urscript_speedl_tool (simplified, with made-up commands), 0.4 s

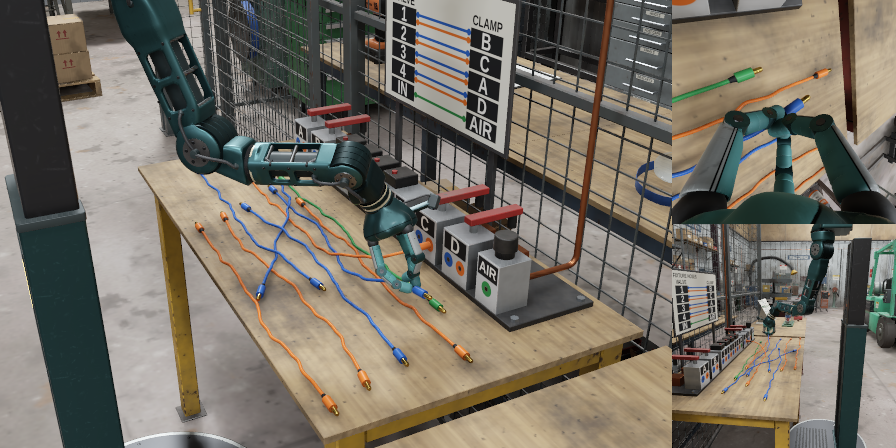R 125 709 1211, 36 84 -41, -36 -27 -89, 5, tips 0 -8 152, -10 -6 133, -10 6 151. Base. Camera 1605, -1 44 90, 100 2 0

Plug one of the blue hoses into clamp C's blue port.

speedl(in_tool([-0.009, -0.072, -0.098, 0.33, 0.19, -0.61]), a=5)
rq_move(253)
set_thumb([0.000, 0.000, 0.000])
set_index([0.000, 0.000, 0.000])
set_middle([0.000, 0.000, 0.000])
set_base([0.000, 0.000, 0.000])
